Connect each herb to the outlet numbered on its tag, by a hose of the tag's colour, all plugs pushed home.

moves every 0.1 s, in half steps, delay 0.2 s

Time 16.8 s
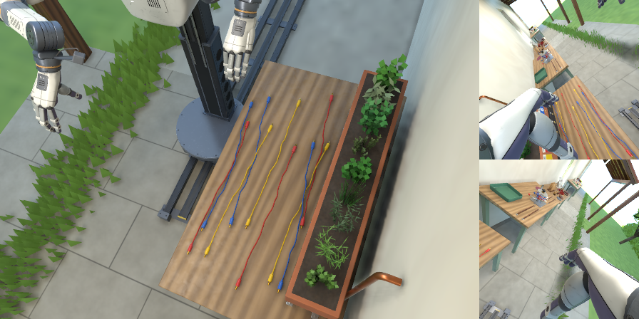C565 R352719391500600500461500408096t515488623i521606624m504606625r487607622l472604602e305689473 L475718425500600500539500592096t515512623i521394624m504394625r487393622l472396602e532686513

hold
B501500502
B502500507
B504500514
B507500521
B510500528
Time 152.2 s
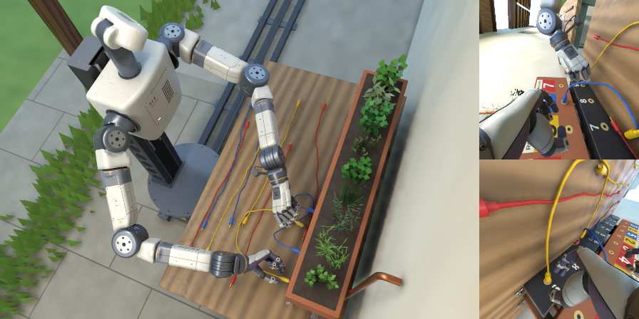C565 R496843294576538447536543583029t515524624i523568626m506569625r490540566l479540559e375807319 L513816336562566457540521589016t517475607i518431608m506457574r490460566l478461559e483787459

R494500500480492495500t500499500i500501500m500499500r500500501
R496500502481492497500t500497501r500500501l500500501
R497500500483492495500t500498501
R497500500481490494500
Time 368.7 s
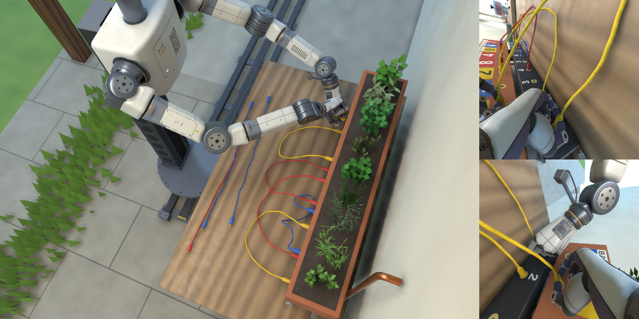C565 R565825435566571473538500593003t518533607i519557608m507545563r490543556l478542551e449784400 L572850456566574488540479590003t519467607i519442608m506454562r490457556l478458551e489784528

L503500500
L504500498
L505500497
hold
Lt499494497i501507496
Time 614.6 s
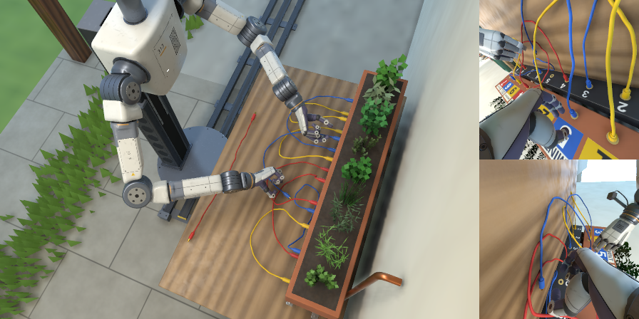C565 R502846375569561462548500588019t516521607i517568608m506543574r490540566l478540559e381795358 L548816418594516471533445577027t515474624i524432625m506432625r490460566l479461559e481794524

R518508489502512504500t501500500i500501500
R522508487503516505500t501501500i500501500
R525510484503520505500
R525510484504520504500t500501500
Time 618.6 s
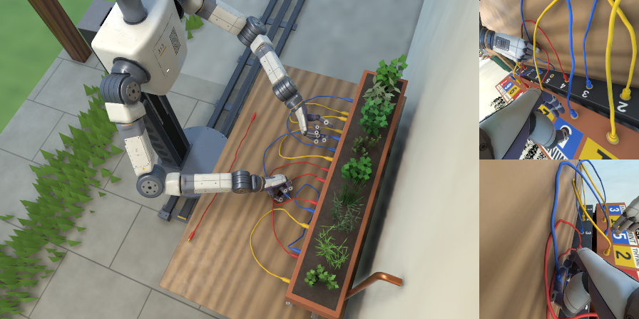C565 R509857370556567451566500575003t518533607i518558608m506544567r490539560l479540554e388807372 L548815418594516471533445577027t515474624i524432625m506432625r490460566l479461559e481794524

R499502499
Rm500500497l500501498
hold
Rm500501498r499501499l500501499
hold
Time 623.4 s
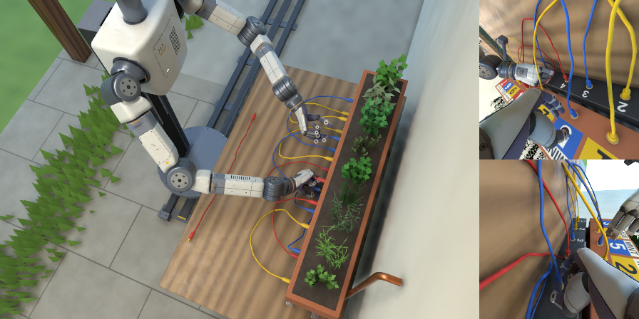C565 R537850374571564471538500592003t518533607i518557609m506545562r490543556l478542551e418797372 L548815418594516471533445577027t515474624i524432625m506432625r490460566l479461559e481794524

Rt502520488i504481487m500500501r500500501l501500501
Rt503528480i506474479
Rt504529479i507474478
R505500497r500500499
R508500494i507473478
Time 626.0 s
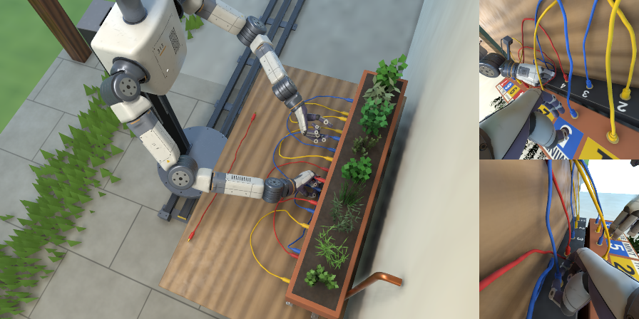C565 R539850373576558469537500593002t522535606i518559609m506545563r490543556l478542551e419798375 L548815418594516471533445577027t515474624i524432625m506432625r490460566l479461559e481794524

R514498488
hold
R515496486
R518496486
hold
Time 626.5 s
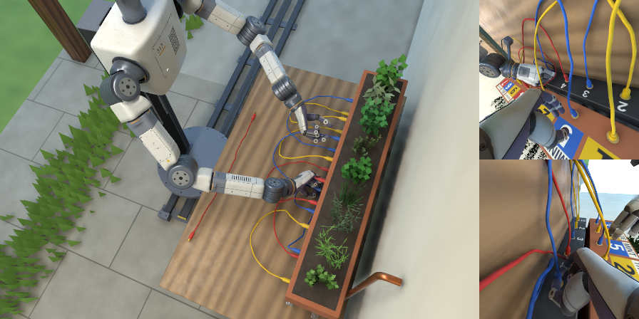C565 R539850373576558470537500593002t522535606i518559609m506545563r490543556l478542551e419798375 L547815418594516471533445577027t515474624i524432625m506432625r490460566l479461559e481794524

hold
hold
R516496485498504496500
R516496485498504493500
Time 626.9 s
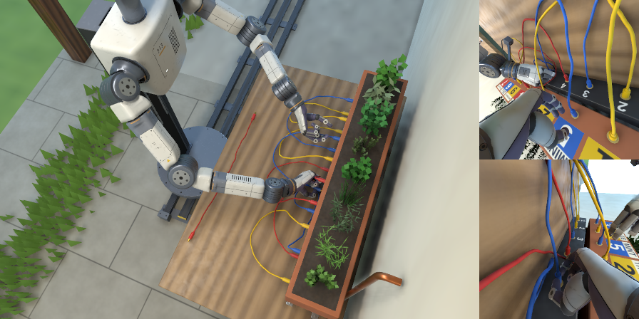C565 R539850373576558470537500593002t522535606i518559608m506545563r490543556l478542551e419798375 L547815418594516471533445577027t515474624i524432625m506432625r490460566l479461559e481794524

R515496486497502492500
R513496485495502490500
R515494484495502490500
R514496488497502492500
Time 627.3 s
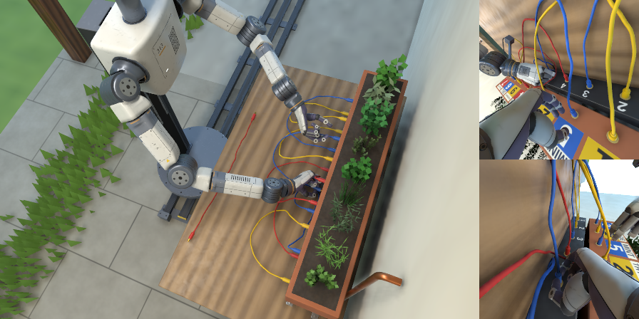C565 R540850373578555469537500593002t522535606i518559608m506545563r490543556l478542551e418799376 L547815418594516471533445577027t515474624i524432625m506432625r490460566l479461559e481794524

hold
hold
hold
R505500494t501523484i506473480m500500499
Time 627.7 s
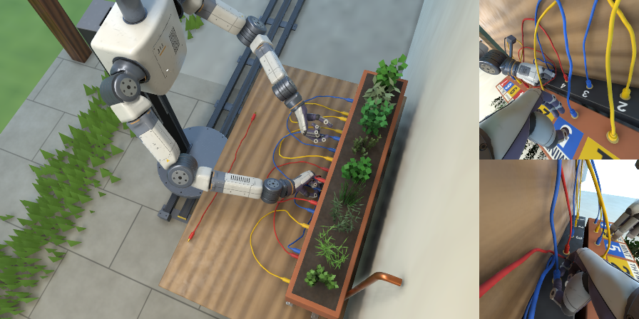C565 R540849372580551467538500593001t520536605i518559609m506545563r490543556l478542551e418801377 L548815418594516471533445577027t515474624i524432625m506432625r490460566l479461559e481794524

R504500496t501521486i506475483
R503500497t499515491i504482488m500499502r500500502l500499501
Rt498502499i501497496m500498507r500498506l501499503
R503502497t497491501i499509498m500499507l501498507
Rt498489502i499511499m500499508r500498508l500499505
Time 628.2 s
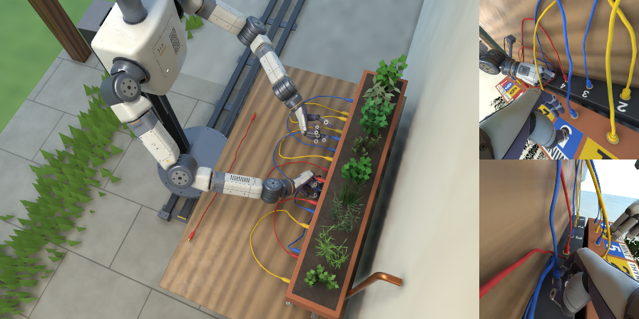C565 R540849372580551467538500592001t520536606i518558609m506545563r490542556l478541551e417801377 L548815418594516471533445577027t515474624i524432625m506432625r490460566l479461559e481794524

R500500500t498488502i498512500m500500503l500499503
R495496503t499495500i499507500m500500504r500500503l500500503
R476486506t500499499e467498473
R461474508t500501499l500500503e448496456
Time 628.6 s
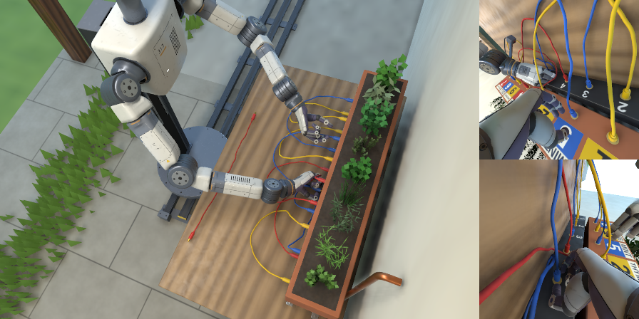C565 R541848372580550467538500592017t517525607i517570607m506543572r490540565l478539557e417801377 L548816418594516471533445577027t515474624i524432625m506432625r490460566l479461559e481794524

R452470508i500499500e442494454
R458474508i500497500e451492464
R473484506e471494479
Rl500500499e490498493
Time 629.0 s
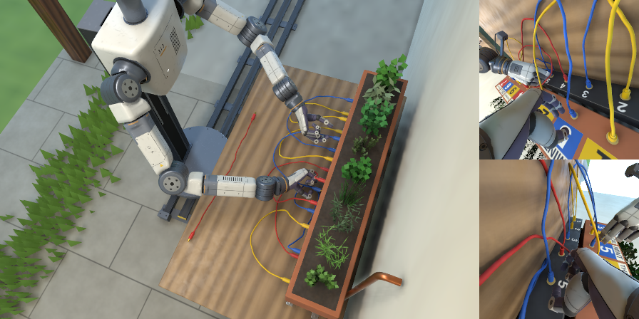C565 R534844373580550467539500592018t517525606i517572607m506543574r490540566l478539560e409800370 L548816418594516471533445577027t515474624i524432625m506432625r490460566l479461559e481794524

hold
hold
hold
Ri500500501
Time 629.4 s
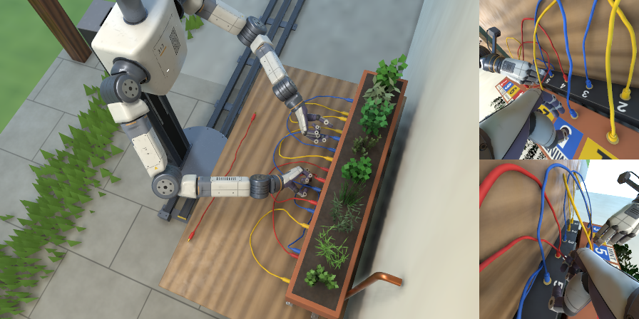C565 R531842374580550467539500592016t517525606i517569607m506543574r490540566l478539560e405799367 L548816418594516471533445577027t515474624i524432625m506432625r490460566l479461559e481794524

Rt501498504i500503506m500500504
Rt501488513i500515515m499504522
Rt500475517i503528516m498527543
Rt498468512i503528510m499552544
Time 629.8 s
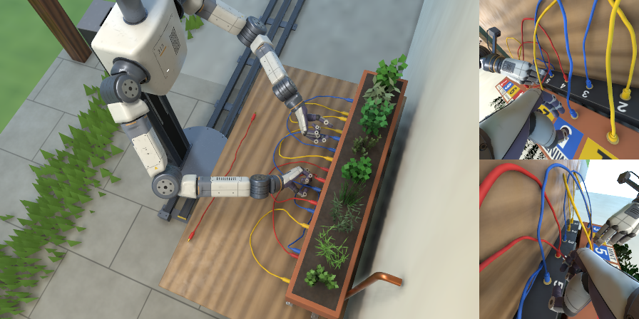C565 R531842374580550467538500592018t517524609i517571612m506543577r490540566l478539559e405799367 L548816418594516471533445577027t515474624i524432625m506432625r490460566l479461559e481794524

Rt499476504i506519502m500556527
Rt498488499i505509498m502536506
Rt499495499m502523499
Rm502515497
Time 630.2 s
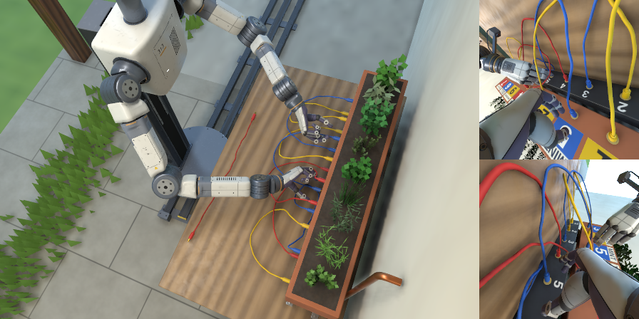C565 R531842374580550467539500592088t516493624i520603625m505589626r490540566l478539559e405799367 L548816418594516471533445577027t515474624i524432625m506432625r490460566l479461559e481794524

Rm502511498
hold
Rm501502500
Rt500506501i500499500m500494501
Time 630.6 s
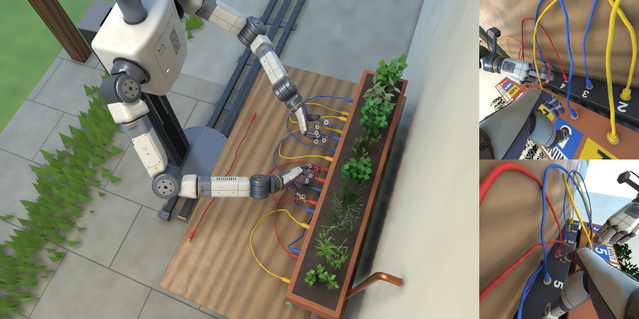C565 R531842374580550467539500592096t515488623i523602625m507613624r490540566l478539559e405799367 L548816418594516471533445577027t515474624i524432625m506432625r490460566l479461559e481794524

R500500503496500499500t500516502i500490500m499482502
R500500503493498499500t500516501m499483501
R500500503490498499500t500512500m499487500
R502500504489498498500t500510500i501493499m500488500
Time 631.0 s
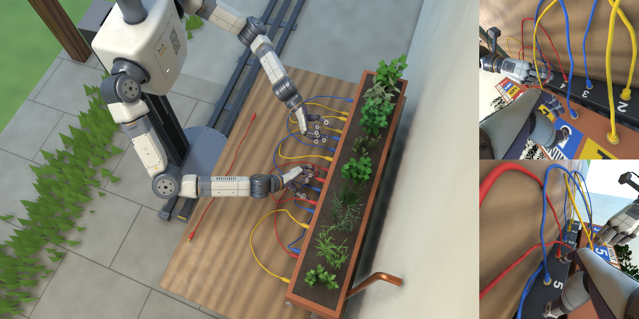C565 R531842374580549466538502592079t515501625i523592626m507598625r490540566l478539559e405799367 L548816418594516471533445577027t515474624i524432625m506432625r490460566l479461559e481794524

R500500506487498496500t499514500i500490500m500488500
R500500506487498496500t500515500i500489500m500488500
R499502504487498499500i500489500m500488500
R500502503487498499500t500509500i500488500m500488500
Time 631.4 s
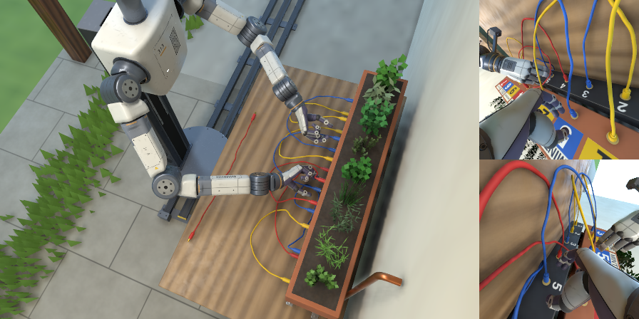C565 R531842375582545463537510593052t515517625i523583626m506584625r490540566l478539559e405799367 L548816418594516471533445577027t515474624i524432625m506432625r490460566l479461559e481794524

R502500504487498499500t500509500i500488500m500488500
R500500506486498498500t500509500i500487500m500488500
R500500506486500498500t500501499i500498499m500499499
R499502504487500499500t500507498i500495499m500496499r500500499l501500499
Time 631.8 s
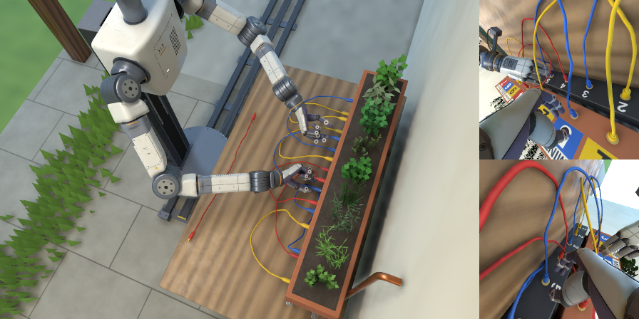C565 R531842376582541461536517592029t515526625i524570626m506570625r490540566l478539559e405799367 L548816418594516471533445577027t515474624i524432625m506432625r490460566l479461559e481794524

R500502506487498499500t500500499i500499500m500499500r500500501l501500500
R502502504487498499500t500507498i500494499m500495499r500500499l500500499
R502502504486498498500t501511497i499493498m500494498r500500497l500500498
R500500503486498498500t501515496i499492498m499493498
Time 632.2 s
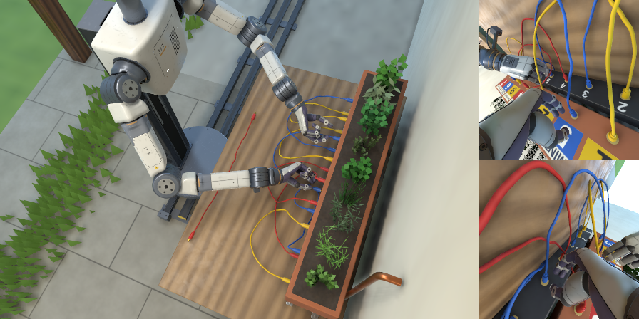C565 R531842377583536457535527590018t515531623i524563625m506565625r490540566l479539559e404801369 L548816418594516471533445577027t515474624i524432625m506432625r490460566l479461559e481794524

R499500504487498499500r500500497l501501497
R499502504489498498500t499491503i501505502m500504502r500500503l500500502
R500502506489498498500i501506502m501504502l500500502
R500502506486498498500m501503502l500499502
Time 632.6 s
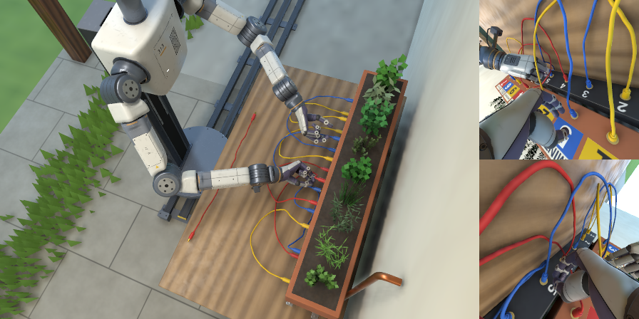C565 R531842377584531455534534588000t516545620i523556623m506558623r490540562l479540556e404802370 L548816418594516471533445577027t515474624i524432625m506432625r490460566l479461559e481794524

R502500504486498498500l500500501
R500502503487498499500t500498501
R499502504487498499500
R500502506487498499500
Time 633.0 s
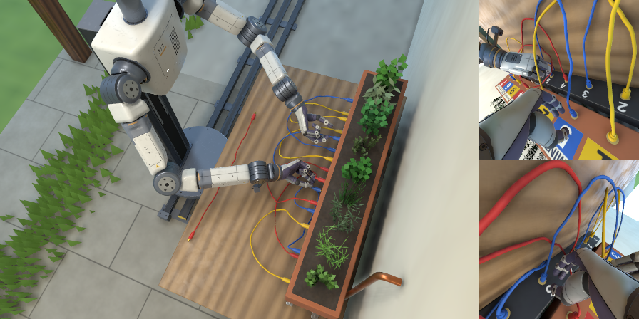C565 R531842378585525454533542585015t515532624i524562625m507562625r490540566l479539559e404803372 L548816418594516471533445577027t515474624i524432625m506432625r490460566l479461559e481794524

R500502506486498498500m500501501
R502500504486498498500
R500502503489498498500
R499504501489500498500
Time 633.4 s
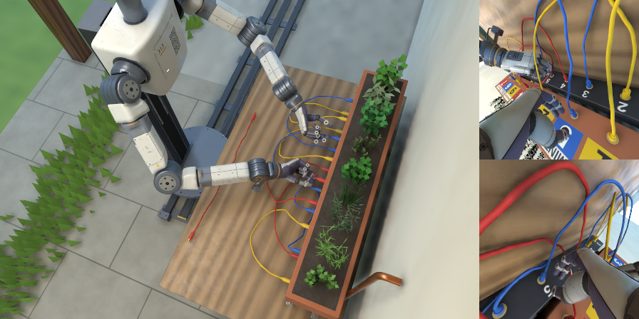C565 R531842379586519453532550580016t515531625i524562625m506562626r490540566l478539559e403805375 L548816418594516471533445577027t515474624i524432625m506432625r490460566l479461559e481794524

R500512497493500499500
R500516494
R501518487
R499522486m500502500
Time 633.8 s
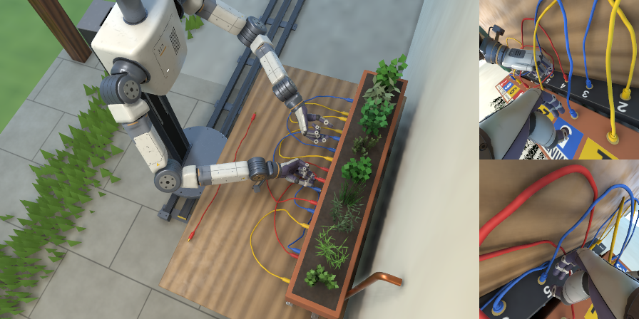C565 R531844378587516452533554578016t515531625i524562625m506562626r490540566l478539559e403806376 L548815418594516471533445577027t515474624i524432625m506432625r490460566l479461559e481794524

R501520487
R499518489
R501512493m500502500
R503506494
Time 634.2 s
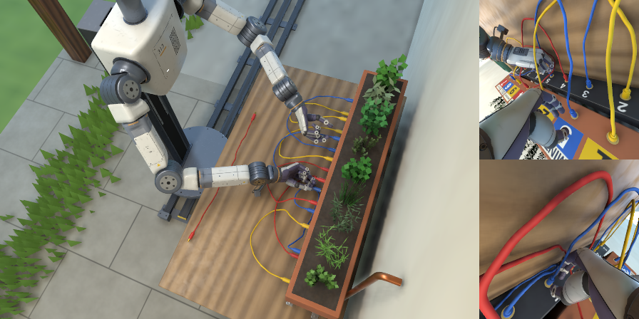C565 R531848376587516453533554578016t515531625i524562625m506562625r490540566l478539559e404805375 L548816418594516471533445577027t515474624i524432625m506432625r490460566l479461559e481794524

hold
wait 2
Rt500506500i500496500m500496500
hold
Rt500506500i500495500m500496500
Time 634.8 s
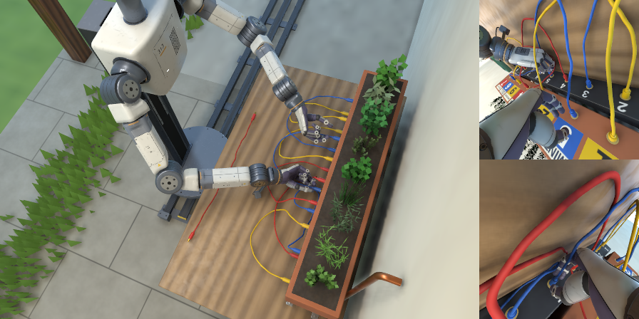C565 R531849375587516453533554578016t515531625i524562625m506562625r490540566l478539559e405804374 L548815418594516471533445577027t515474624i524432625m506432625r490460566l479461559e481794524

Rt500505500i500495500m500496500
Rt500505500i500495500m500496500
Rt500505500i500495500m500496500
Rt500505498i499497499m500498499
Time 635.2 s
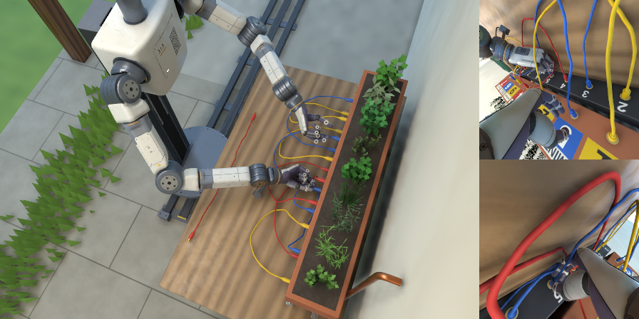C565 R531849375587516453532554578004t515538625i524557626m506557625r490540566l478539559e405804374 L548816418594516471533445577027t515474624i524432625m506432625r490460566l479461559e481794524

Rt501513496i498493498m500494498r500500498l500500499
R503500500t502520492i498490496m500491495r500500497l501500497
Rt502521492i498489496m499490496
Rm499490495r500500497l501501497
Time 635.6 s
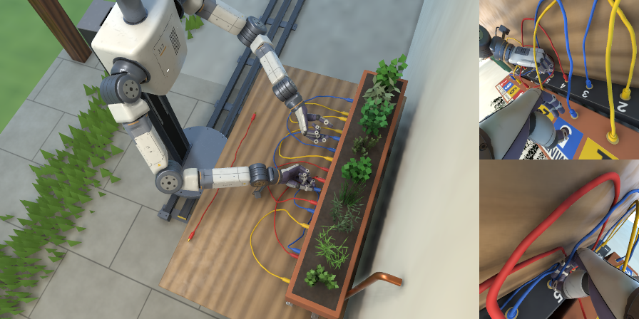C565 R531849375587516453532554578001t515539625i524555626m506556625r490540566l478539559e405804374 L548815418594516471533445577027t515474624i524432625m506432625r490460566l479461559e481794524

R503500497t502519493i497491497m499491496r500500497
R505500497i497490496m500493496l500500498
R508500497t502518492m500496498r500500497l500500498
R510498495l500500498
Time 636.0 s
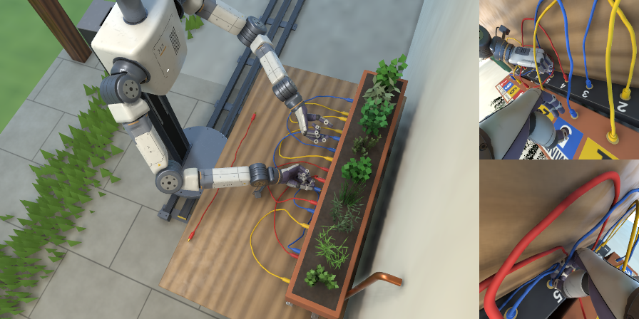C565 R532849375587516453532554578000t515543624i525555626m505550623r491540561l479540555e405804374 L548815418594516471533445577027t515474624i524432625m506432625r490460566l479461559e481794524

R511498494t502515494m500497499r500501497l500501498
R514500494t501509497i497492497m500499500
Rt500505498i497494498m501501501r499502500l500501500
R512498495
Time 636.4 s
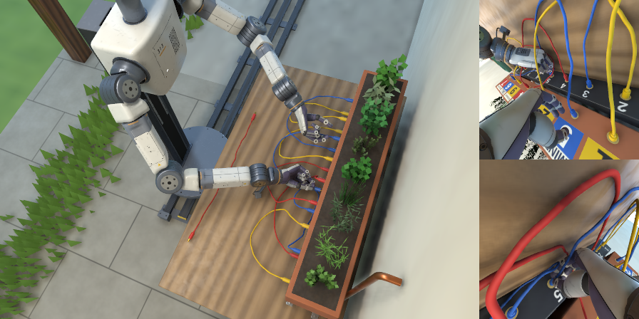C565 R532848375587516453532554578000t515544623i526555626m505550623r491540558l479540553e405804374 L548815418594516471533445577027t515474624i524432625m506432625r490460566l479461559e481794524

Rr499500502l500499502
hold
hold
R511498491t500507498i497492498m500500501r500500501
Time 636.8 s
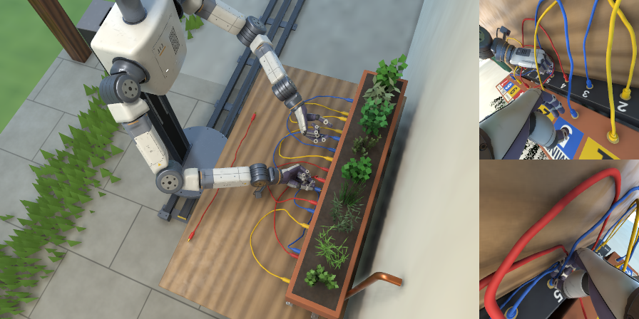C565 R532849375587516453532554578000t516543624i525557626m506550623r490542559l478541553e406804374 L548815418594516471533445577027t515474624i524432625m506432625r490460566l479461559e481794524

R512496489t500509497i497491497
hold
R514494488t500507498i498492497r500501499
R515494486499500499500t500509497i498491497
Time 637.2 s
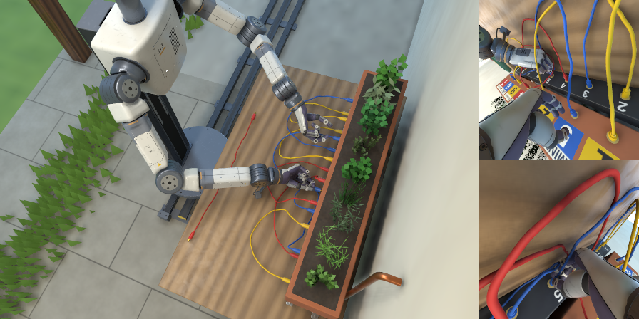C565 R532848375587517453532554578000t516544624i525557627m506550623r490541560l478540554e406804373 L548815418594516471533445577027t515474624i524432625m506432625r490460566l479461559e481794524

Rt500507498i498492497m500501500
Rt500505498r500500501
R515496492
hold
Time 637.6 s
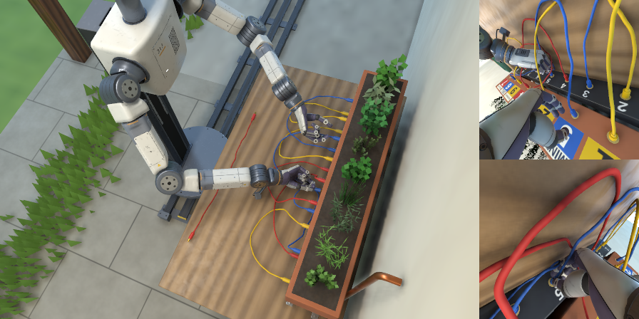C565 R532848374587516453532554578000t516544624i526557626m505550623r490542560l478540554e406803372 L547815418594516471533445577027t515474624i524432625m506432625r490460566l479461559e481794524

hold
R516494491m501501501l501500501
Rr500499501
R519492490
R521492489m500501501l500500501
R522492487
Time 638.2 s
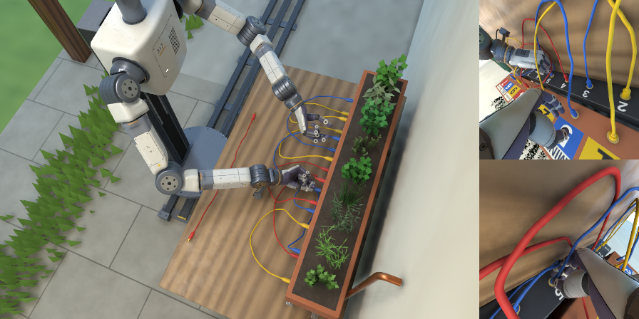C565 R532848374587517453532554578000t516544623i526557626m506550623r490541561l479540555e406803372 L547815418594516471533445577027t515474624i524432625m506432625r490460566l479461559e481794524

R523492486
hold
hold
R525492487
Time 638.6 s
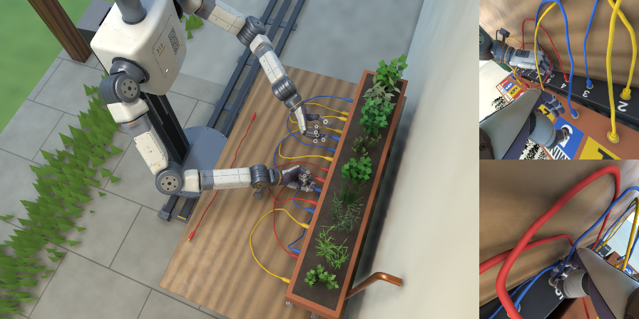C565 R532848374587517453531555578000t516544623i526557626m506550623r490541561l478540556e406802372 L547815418594516471533445577027t515474624i524432625m506432625r490460566l479461559e481794524

R528492487
R529492486
R530492484
R529490483
hold
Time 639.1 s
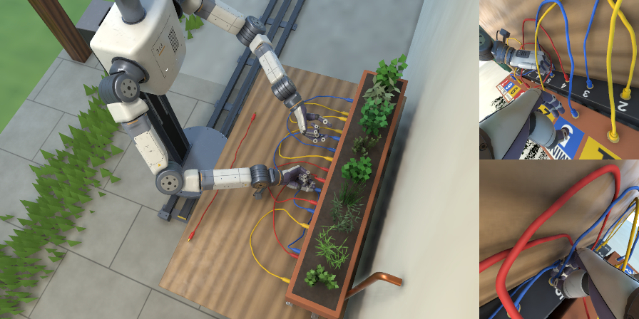C565 R532848374587517453531555578000t516544623i526557626m506550623r490541561l478540556e407802371 L547815418595516471533445577027t515474624i524432625m506432625r490460566l479461559e481794524

R530490484
R532488488
R532492488
R532494488
R530494487
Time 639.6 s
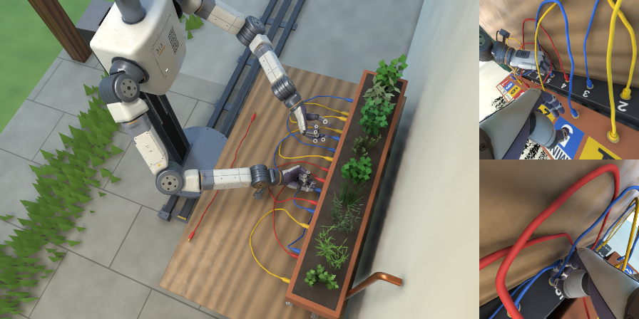C565 R532848374586518453531555578000t516544623i526557626m506550623r490541561l478540556e407802371 L547815418595516471533445577027t515474624i524432625m506432625r490460566l479461559e481794524

R529492486
hold
hold
hold
R526492489
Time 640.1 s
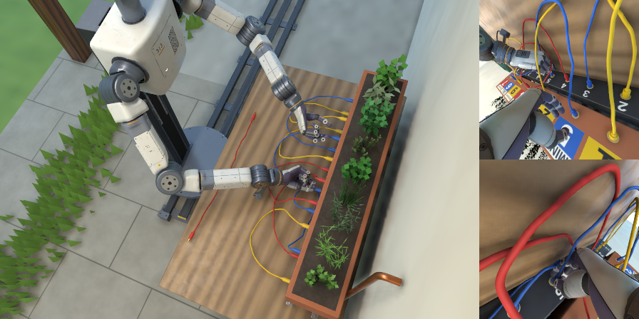C565 R532848374587518453531555578000t516544623i526557626m506550623r490541561l478540556e407802371 L547815418595516471532445577027t515474624i524432625m506432625r490460566l479461559e481794524

R522490490
R518492492
R515492495
hold
R515492495
